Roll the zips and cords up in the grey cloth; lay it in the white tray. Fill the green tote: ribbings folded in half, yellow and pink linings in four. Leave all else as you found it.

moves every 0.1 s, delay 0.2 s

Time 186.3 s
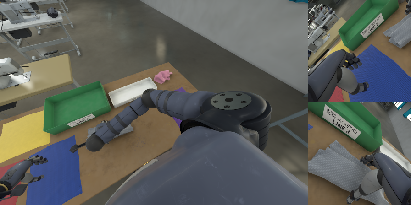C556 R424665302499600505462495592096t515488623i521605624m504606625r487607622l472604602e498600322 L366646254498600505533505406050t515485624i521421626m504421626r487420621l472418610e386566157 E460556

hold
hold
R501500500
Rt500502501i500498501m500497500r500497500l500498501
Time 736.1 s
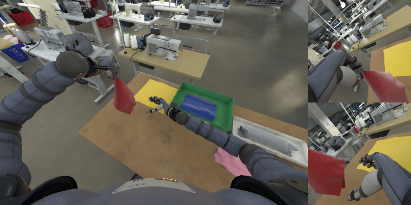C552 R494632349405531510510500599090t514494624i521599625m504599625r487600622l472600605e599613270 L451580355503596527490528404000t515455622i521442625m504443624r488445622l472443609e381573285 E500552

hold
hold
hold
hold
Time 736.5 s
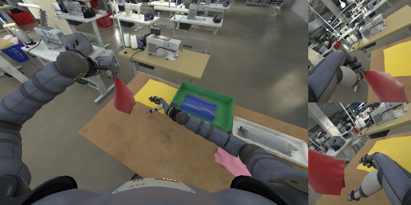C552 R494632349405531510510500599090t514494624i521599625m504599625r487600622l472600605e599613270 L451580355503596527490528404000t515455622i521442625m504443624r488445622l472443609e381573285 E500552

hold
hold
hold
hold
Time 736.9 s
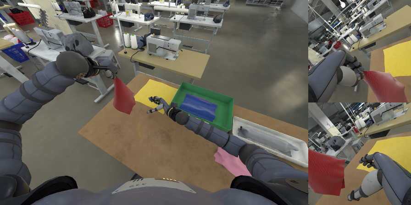C552 R494632349405531510510500599090t514494624i521599625m504599625r487600622l472600605e599613270 L451580355503596527490528404000t515455622i521442625m504443624r488445622l472443609e381573284 E500552

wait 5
R500499500500499500500 L500500499500501500500
R500499501i500501500r500501500 L500500500500502500500
R500498502500498499500 L500500500500504500500
R500497502500498499500t501499500i500501500m500501500r500501500l500501500 L500500500500505500500
R500495504500497499500 L500499500500506500500
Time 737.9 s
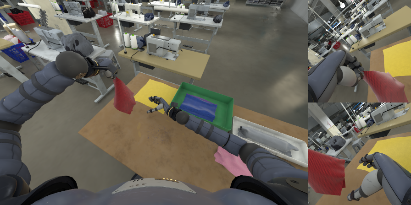C552 R494632349405532508509500600091t514494624i521600625m504599625r487600622l472600605e600611272 L451580355504596527487528405000t515455622i521442625m504443624r488445622l472443609e380573284 E500552

R500496504500497499500i500501500m500502500r500501500 L499499500500507500500
R500494506500496498500 L499500500500508500500
R499494505500496498500t500499500i500501500r500501500l499502499 L500501500500508500500
R499494506500496498500r500501500 L500500500500508500500
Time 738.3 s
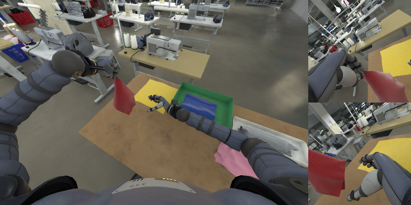C552 R494630351406533505505500600093t515493624i521601625m504601625r487601622l473599605e602606277 L451580355506596527479528406000t515455622i521442625m504443624r488445622l472443609e378572281 E500552

R499495506500496499500i500501500m500501500r500501500 L499500500500508500500e494495493
R498494506500496499500l500502499 L499500500500508499500
R498494505500496498500 L500500499500509499500
R498494505500496498500 L500500499500509500500
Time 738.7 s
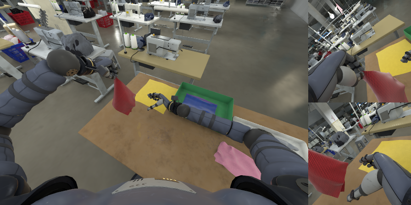C552 R493628353406535499499500600095t515492624i521602625m504602625r487602622l472600605e603599284 L451580355509596526468527409000t515455622i521442625m504443624r488445622l472443609e376571278 E500552

R498495506500496498500 L500499500500508500500
R497495506500497499500 L500499500500508500500
R496495506500497499500 L500500500500508500500
R496495505500496498500 L499500500500508500500
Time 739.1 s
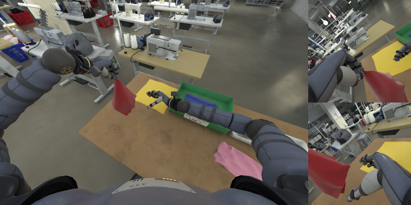C552 R492625356407537493493500600095t515492624i521602625m504602625r487602622l472601604e603592291 L451580354513596524456527415000t515455622i521442625m504443624r488445622l472443609e375570276 E500552

R496494506500496498500 L499500500500509500500
R495495506500496499500 L500500501500509500500
R494495506500496499500 L500500500500508500500
R494495507500496498500 L500499500500508499500
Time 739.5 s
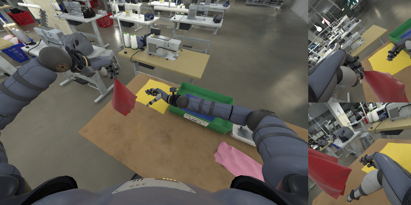C552 R491623358409539489488500599095t515492624i521602625m504602625r487602622l472601604e602584297 L451580355515596523446527420000t515455622i521442625m504443624r488445622l472443609e374570276 E500552

R494495507500497498500 L500499500500508499500
R495496506501497499500 L500500500500507500500
R495496504501497499500 L500500500500506500500
R496497504500498499500 L500500500500505500500
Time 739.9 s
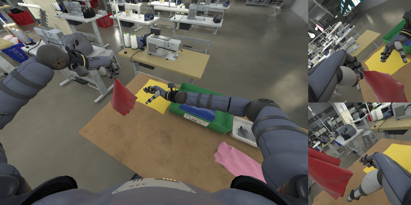C552 R488621360410541484483500599095t515492624i521602625m504602625r487602622l472601604e598577303 L451580355518596521437528427000t515455622i521442625m504444623r488445622l472443609e374570275 E500552

R496497504500498499500 L500500500500504500500
R497498503 L500500500500503500500
R498498502 L500500500500502500500
hold
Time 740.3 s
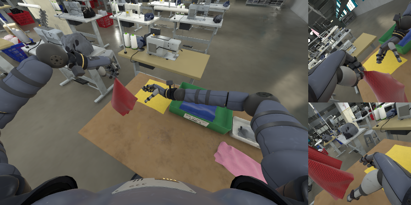C552 R486620362411542481479500598095t515492624i521602625m504602625r487602622l472601604e596573306 L451580355520596520432528432000t515455622i521442625m504444623r488445622l472443609e374570276 E500552

hold
hold
hold
R498501501500499500500
R496502502500498500500t500501500i500498500m500499500r500499500l500499500
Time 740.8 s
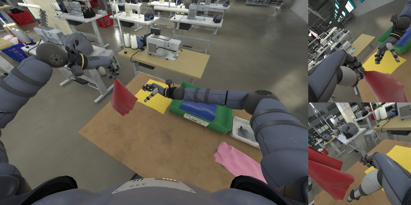C552 R486620362411542481479500598095t515492624i521602625m504602625r487602622l472601604e596573306 L451580355520596519432528433000t515455622i521442625m504444623r488445622l472443609e374570276 E500552

R494502502500496500500
R492503502500495500500t500501500r500498500l500499501
R490503502500495500500t500505501i500497501m500498500
R489504502500495500500t500502500i500499500m500499500r500498500l500498501
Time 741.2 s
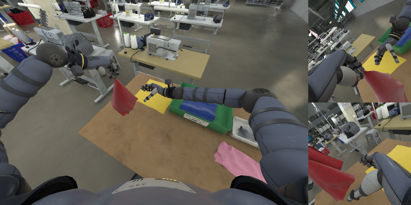C552 R484621363412542477475500597093t515493624i521600625m504601625r487601622l473600604e592570309 L451580355520596519432528433000t515455622i521442625m504444623r488445622l472443609e374570276 E500552

R488505501500495500500t500505501i500496501m500498500
R487506500500494500500t500501499i500498499m500496500r500497500l500501500
R485506499500495500500t500502500i500499500m500498500r500496500l500498501 L500499500500501500500
R485507498500496499500t500508501i500496501m500497501r500494500l500496502
